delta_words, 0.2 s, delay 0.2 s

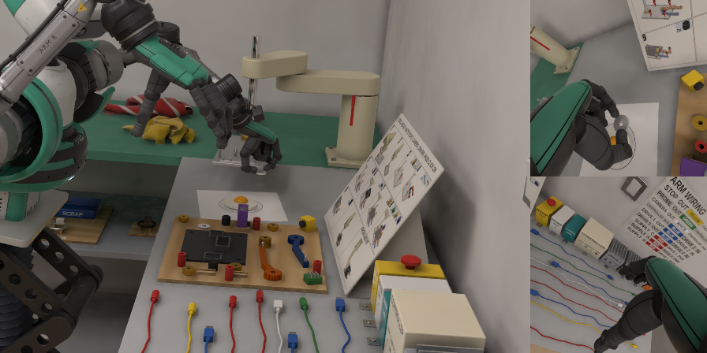R -92 324 1174, 0 100 0, 100 0 -7, 96, tips 15 -12 123, 21 106 124, 4 106 125, -13 107 122, -28 104 102. L 34 606 1901, 0 100 0, -78 0 -62, 10, tips 18 -28 107, 18 -63 108, 6 -44 66, -10 -42 59, -22 -40 53. Base. Camera 713, 2 31 95, 100 -8 0

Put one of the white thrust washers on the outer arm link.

R right 0 tipaway 0 L left 13 up 25 away 98 ccw 4 close 10t499497498i501505497m500500499r500500499l500499499 B500500500
